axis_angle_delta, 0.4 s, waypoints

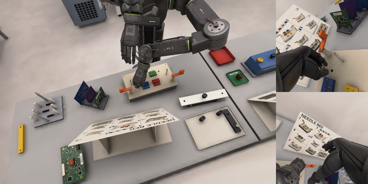R 473 37 343, 0 0 -100, 100 0 0, 81, tips 13 -10 103, 18 89 104, 3 90 105, -11 90 102, -24 88 86. L 482 37 98, 0 1 -100, -96 27 0, 6, tips 13 -28 104, 20 -47 105, 5 -47 106, -8 -36 47, -18 -35 42. Base. Camera 875 169 794, -44 -16 -89, -22 97 -7

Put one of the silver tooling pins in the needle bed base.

right position: 0.0 0.1 0.0; rotation: 0.38 -0.92 -0.03 0.1
left position: -0.1 -0.2 -0.8; rotation: -0.93 -0.26 -0.24 0.3; gripper: 0.0; thumb: -0.1 -0.8 -0.2; index: -0.1 0.4 -0.1; middle: 0.0 0.5 -0.2; ring: 0.0 0.0 0.0; little: 0.0 0.0 0.0
base: 0.0 0.0 0.0
